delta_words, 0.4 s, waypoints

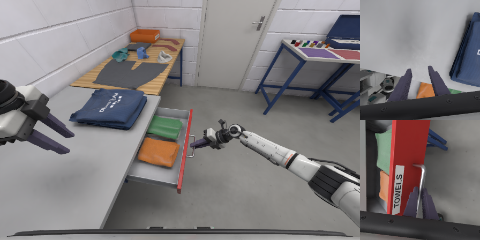R 78 622 356, -69 71 12, 70 71 -12, 12. L -357 325 199, -2 100 8, -26 -8 96, 46. Base. Head 0 48. Camera 1327, 0 74 67, 100 0 0

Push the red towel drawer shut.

R left 156 up 1 away 29 tipaway 0 close 11 L right 0
